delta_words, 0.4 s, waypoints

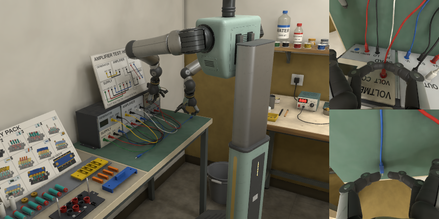R 154 785 1940, 4 96 26, -89 -8 46, 13, tips 0 -16 129, 23 102 130, 0 15 130, -23 102 129. L -97 682 1908, -14 96 24, -51 14 -85, 0, tips 0 9 130, 23 -102 129, 0 -6 132, -23 -103 129. Base. Camera 815, -1 36 93, 100 3 0

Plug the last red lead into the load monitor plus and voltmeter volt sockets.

R right 0 close 1t500500500i500500500m500499500r500500500 L left 14 up 4 away 9 tipaway 0 open 1t500492494i500505505m500512492r500506505 B500500500
